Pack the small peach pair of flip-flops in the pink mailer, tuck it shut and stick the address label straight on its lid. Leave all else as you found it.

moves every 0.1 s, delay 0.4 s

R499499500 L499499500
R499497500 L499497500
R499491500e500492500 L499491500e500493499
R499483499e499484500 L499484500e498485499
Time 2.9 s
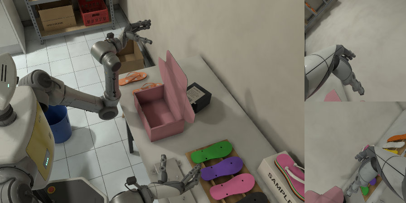C548 R523704361539507592592500461104t509490633i525612635m507613635r489613631e439775302 L497672507600502506506511401104t509510633i525388635m507387635r489387631e442761472

R498476499e500478500 L498477499e500479499
R498473500e505476500 L498473499e504475501
R499473500e505476500 L499473500e504475501
R500477500e502478500 L499476500e501478500
R499479500e500479500 L498478500e500480499
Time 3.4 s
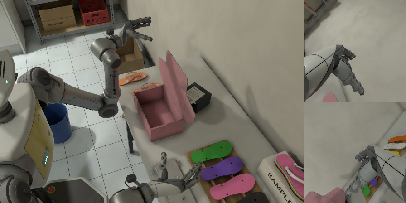C548 R523698361539507592592500461104t509490633i525612635m507613635r489613631e440769302 L497666507600502506506511401104t509510633i525388635m507387635r489387631e442755472

R498479500e499480501 L498479500e499481499
R498478500e500479501 L499478500e499480499
R499478500e500479500 L499478500e499480499
R499480500e499479500 L499479499e498481499
R499485499e494483501 L499485499e494486497
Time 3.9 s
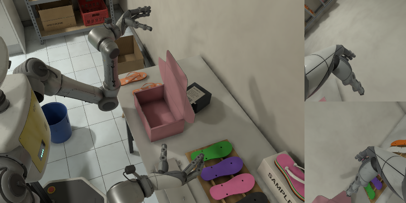C548 R523685361539507592592500461104t509490633i525612635m507613635r489613631e441757302 L497653507600502506506511401104t509510633i525388635m507387635r489387631e443742473

R499492499e495490501 L498492500e494493497
L498497500
hold
hold
hold
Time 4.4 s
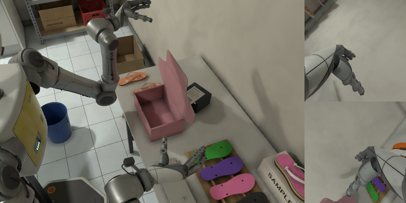C548 R523677361539508592592500461104t509490633i525612635m507613635r489613631e439748302 L496644507600502506506511401104t509510633i525388635m507387635r489387631e441734472

hold
B493499504
B478498511
B464496517
B458495520
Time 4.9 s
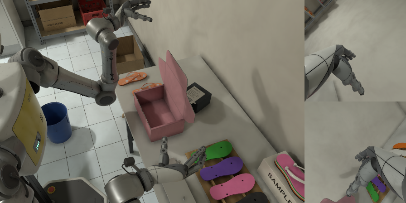C548 R523677361539508592592500461104t509490633i525612635m507613635r489613631e439748302 L497645507600502506506511401104t509510633i525388635m507387635r489387631e442734472

B461495519
B474497513
hold
hold
hold
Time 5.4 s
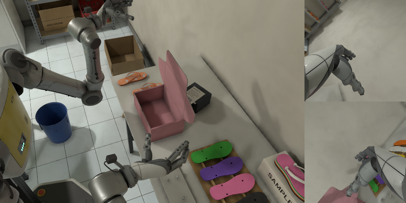C548 R506676365533507594594499467104t509490633i525612635m507613635r489613631e427748301 L470644509599501512512511401104t509510633i525388635m507387635r489387631e420733472

hold
hold
hold
hold
hold
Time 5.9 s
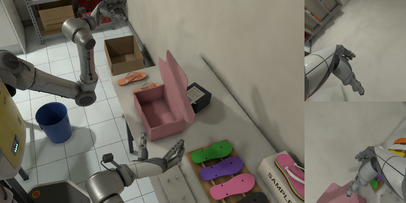C548 R507678366532508594595500467104t509490633i525612635m507613635r489613631e426748302 L470645510599503513512511401104t509510633i525388635m507387635r489387631e417734472

hold
hold
hold
Rr500495501
Rr499471498
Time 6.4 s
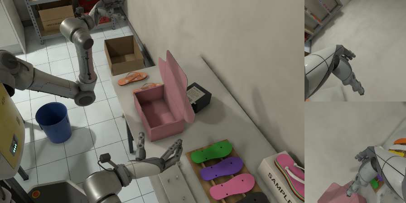C548 R506677366533508594595500467104t509490633i525612635m507613635r489613631e426748301 L469645510599502513512511401104t509510633i525388635m507387635r489387631e416734472

Ri501500500r499437474
Rr501438447
Rr505464447
Rr503491469
Rr499499490
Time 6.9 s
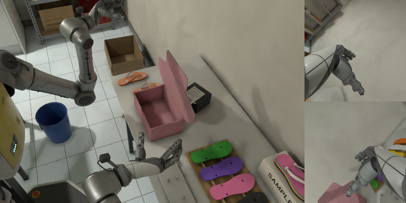C548 R506677366533508594595500467104t509490633i525612635m507613635r484580628e426748301 L469645510599502513512511401104t509510633i525388635m507387635r489387631e417734472

Rr500500494
hold
R498497502502499501500
R496494506506496502500e503499501
R493490511510493504500e504498500
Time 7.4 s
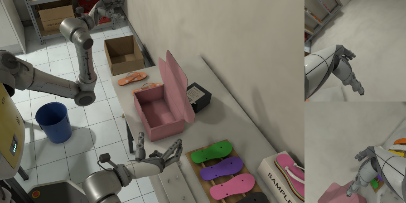C548 R506677366533507594595500467104t509490633i526612635m507613635r489543574e426748301 L469644510599502513512511401104t509510633i525388635m507387635r489387631e417734472

R490485516515491506500e506496501
R487481519520488509500e508496502
R485478521523484513500e510495503
R483473522527481517500e512493504
R483469521530478521500e513492504
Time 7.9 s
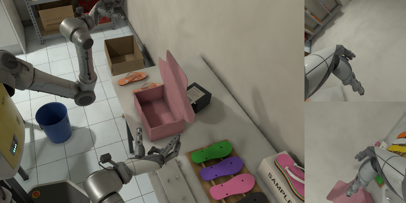C548 R503673371524495597597509477104t509490633i526612635m507613635r490544571e427747302 L469644510599502513512511401104t509510633i525388635m507387635r489387631e416733472

R483468518532476526500e513492504
R485467515534473532500e515491505
R489467513534470537500e516490505
R495467511534467542500e517488506
R502470509532465547500e517487506
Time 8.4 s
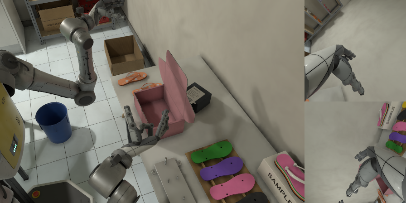C548 R494656382500450586587543525104t509490633i526612635m507613635r490544571e434743304 L469644510599502513512511401104t509510633i525388635m507387635r489387631e416734472

R508473508531462552500e518487506
R515477510530461556500e519485506
R522482514527460560500e519484506
R528489518525459563500e520482506
R533497523523459565500e520481505
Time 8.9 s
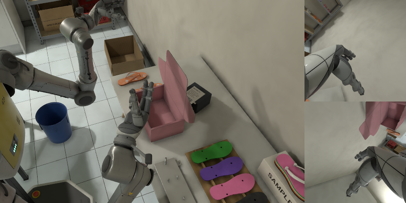C548 R494639386520413545507547588104t509490633i526612635m506613635r490544571e443737306 L469645510599502513512511401104t509510633i525388635m507387635r489387631e416734472

R536506529520461568500e520479504
R537515533517465568500e520477502
R536524535515469569500
R535533535513474569500
R533540533511479569500
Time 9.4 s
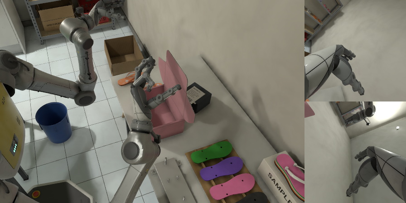C548 R513637397575455549434460564104t509490633i526612635m506613635r490544571e454726307 L469644510599502513512511401104t509510633i525388635m507387635r489387631e417733472

R531546529509484567500
R527550524508490564500e514475497
R524552518506495560500e513476496
R521551512504500555500e512477497
R517549507503503550500e510480498
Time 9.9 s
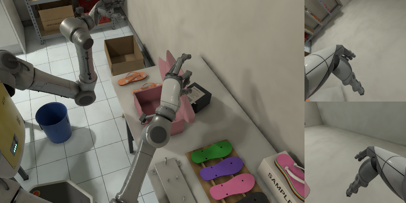C548 R531658417552528581511404526104t509490633i526612635m506613635r490544571e463714307 L469645510599502513512511401104t509510633i525388635m507387635r489387631e417733472

R514545502502506544500e509481498
R510541498500507539500e508482498
R508536496499508533500e507483499
R506529495499508526500e506486500
R504523495499507520500e504489500
